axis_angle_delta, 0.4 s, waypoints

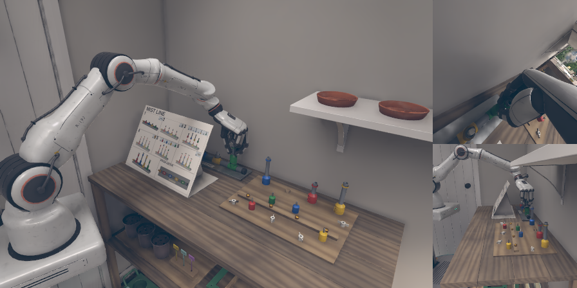R 804 122 112, 0 0 -100, 71 -70 0, 7, tips 20 49 176, 33 77 178, 8 79 178, -14 61 80, -31 59 72. Base. Camera 110 -726 639, 52 74 -41, 82 -57 2

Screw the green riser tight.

position: -0.2 0.0 0.0; rotation: 0.01 0.00 1.00 31.7; gripper: 2.5; thumb: 0.1 -0.6 0.0; index: 0.0 1.5 0.0; middle: 0.0 1.1 0.0; ring: 0.0 0.0 0.5; little: 0.1 -0.3 0.4
base: 0.0 0.0 0.0
